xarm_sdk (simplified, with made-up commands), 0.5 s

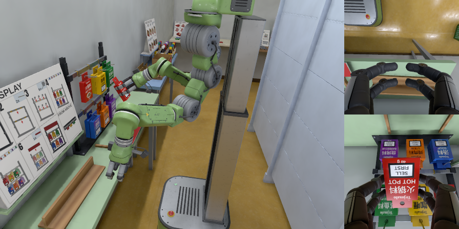R 462 13 259, 85 0 -53, -1 100 -1, 65, tips 18 -40 146, 18 41 146, -18 41 146, -18 -40 146. L 322 482 112, 17 0 -99, 0 100 0, 15, tips 18 15 130, 18 -15 131, -18 -15 131, -18 16 131. Base. Camera 75 1075 698, 9 -88 -47, -99 -14 6
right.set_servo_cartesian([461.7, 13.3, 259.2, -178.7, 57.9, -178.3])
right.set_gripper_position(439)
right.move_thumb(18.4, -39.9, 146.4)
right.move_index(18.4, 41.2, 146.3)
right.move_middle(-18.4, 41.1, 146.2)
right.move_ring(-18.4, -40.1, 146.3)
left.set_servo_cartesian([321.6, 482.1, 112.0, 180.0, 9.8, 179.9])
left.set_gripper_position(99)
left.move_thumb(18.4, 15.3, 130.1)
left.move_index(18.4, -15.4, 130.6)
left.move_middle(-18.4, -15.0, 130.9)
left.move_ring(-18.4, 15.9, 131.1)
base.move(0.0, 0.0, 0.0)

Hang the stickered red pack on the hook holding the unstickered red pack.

right.set_servo_cartesian([463.1, 105.1, 302.5, -178.8, 80.8, -178.7])
right.set_gripper_position(337)
right.move_thumb(18.4, -26.8, 144.5)
right.move_index(18.4, 21.2, 143.3)
right.move_middle(-18.4, 21.1, 143.2)
right.move_ring(-18.4, -21.0, 143.3)
left.set_servo_cartesian([321.6, 482.3, 111.7, 180.0, 9.8, 179.9])
left.set_gripper_position(95)
left.move_thumb(18.4, 15.2, 130.1)
left.move_index(18.4, -15.5, 130.5)
left.move_middle(-18.4, -15.1, 130.9)
left.move_ring(-18.4, 15.5, 131.0)
